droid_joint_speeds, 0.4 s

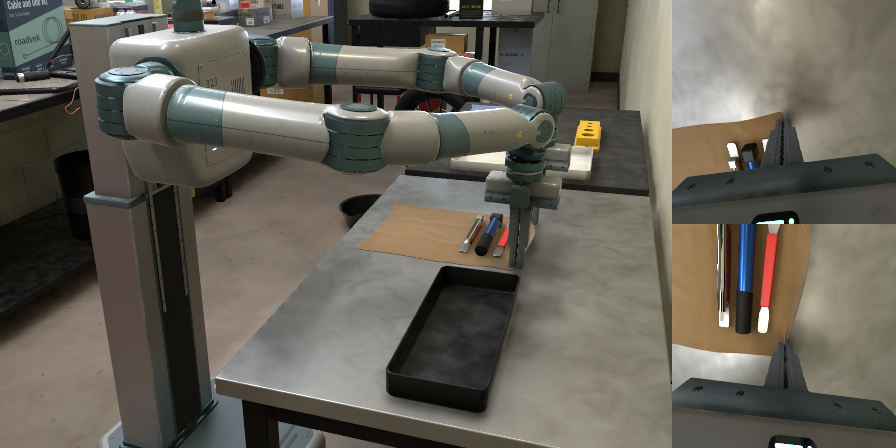R joints 86 4 -92 57 88 -86 -37, 734 7 15, -1 0 -100, 100 -1 -1, 3. L joints 85 31 -88 72 -94 88 -50, 731 242 14, -1 0 -100, 100 0 -1, 2. Torso joints 664. Base. Camera 884 -1240 584, -36 86 -37, 93 38 -2

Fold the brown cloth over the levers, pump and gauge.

[0.18, 0.24, -0.09, 0.77, -0.10, 0.10, 0.55, 1.00, 0.09, 0.27, 0.03, 0.67, -0.14, -0.04, 0.41, 1.00, -0.011, 0.000, 0.000, 0.000]
